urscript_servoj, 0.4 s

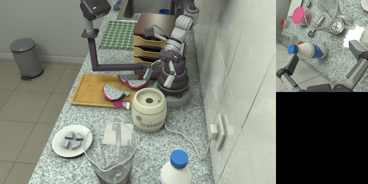R joints 8 -8 13 104 31 37 -143, 304 -73 322, 65 -37 -66, -72 -58 -38, 92. Camera 843 -68 773, -74 -7 -67, -10 99 0
servoj([0.1339, -0.1445, 0.2224, 1.8229, 0.5370, 0.6489, -2.4998])
rq_move(0)

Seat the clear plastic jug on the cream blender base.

servoj([0.1841, 0.2609, 0.1366, 1.5615, 0.6637, 0.4811, -2.5854])
